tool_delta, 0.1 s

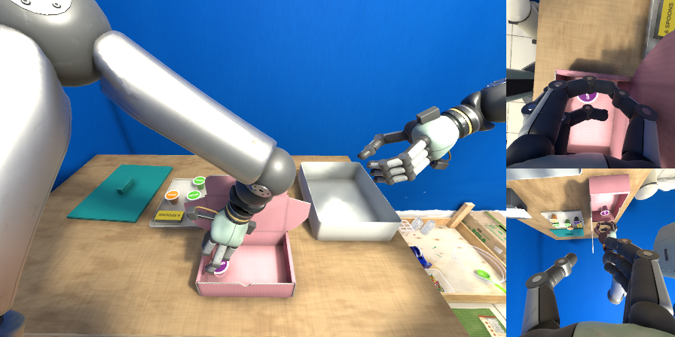R 259 250 370, -82 57 1, 0 1 -100, 42, tips 0 -31 145, 23 29 147, 0 29 147, -23 29 147. L -101 454 290, -46 89 1, -2 -2 100, 59, tips 0 34 145, 23 18 116, 0 -42 147, -23 19 115. Base. Camera 556, 0 59 81, 100 0 0

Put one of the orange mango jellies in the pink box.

R499500501500500500501t500500500i500500500m500500500r500500500 L551502516503490495499t500500500i500500500m500500500r500500500 B500500500
